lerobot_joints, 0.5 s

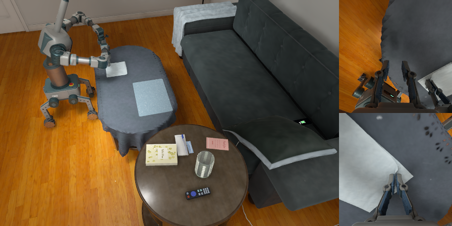R joints 104 7 -96 93 73 -83 -138, 497 71 18, 0 1 -100, -72 70 1, 4. L joints 104 64 -88 125 77 -83 -73, 475 264 73, 0 -1 -100, 71 -71 1, 32. Torso joints 27. Base. Camera 591 -1987 1521, 18 63 -75, 97 -26 1
{"right_j1.pos": 103.9, "right_j2.pos": 7.1, "right_j3.pos": -95.5, "right_j4.pos": 93.4, "right_j5.pos": 72.6, "right_j6.pos": -83.1, "right_j7.pos": -137.7, "right_grip.pos": 4, "left_j1.pos": 104.2, "left_j2.pos": 64.0, "left_j3.pos": -88.0, "left_j4.pos": 125.1, "left_j5.pos": 76.5, "left_j6.pos": -83.2, "left_j7.pos": -73.1, "left_grip.pos": 33, "t1.pos": 26.8, "forward.pos": 0.0, "left.pos": 0.0, "turn_left.pos": 0.0}

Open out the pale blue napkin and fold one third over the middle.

{"right_j1.pos": 104.3, "right_j2.pos": 8.1, "right_j3.pos": -95.0, "right_j4.pos": 93.4, "right_j5.pos": 73.2, "right_j6.pos": -83.3, "right_j7.pos": -137.9, "right_grip.pos": 0, "left_j1.pos": 104.2, "left_j2.pos": 64.0, "left_j3.pos": -88.0, "left_j4.pos": 125.1, "left_j5.pos": 76.5, "left_j6.pos": -83.2, "left_j7.pos": -73.1, "left_grip.pos": 33, "t1.pos": 26.8, "forward.pos": 0.1, "left.pos": 0.0, "turn_left.pos": 0.0}
